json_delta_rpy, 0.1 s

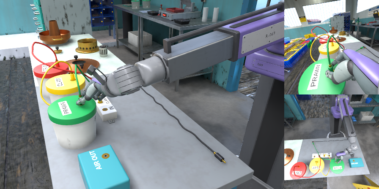R 806 -290 145, 60 -40 -70, -52 -86 4, 0, tips 19 39 122, 17 66 123, 7 33 70, -8 29 64, -17 31 55. Base. Camera 1045 359 521, -54 -70 -47, -80 61 0

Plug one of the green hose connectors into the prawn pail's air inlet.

{"arm": {"position": {"x": -0.9, "y": 0.5, "z": 1.2}, "thumb": {"thumb_x": -0.2, "thumb_y": -1.1, "thumb_z": -0.3}, "index": {"index_x": 0.2, "index_y": 1.8, "index_z": 0.2}}}
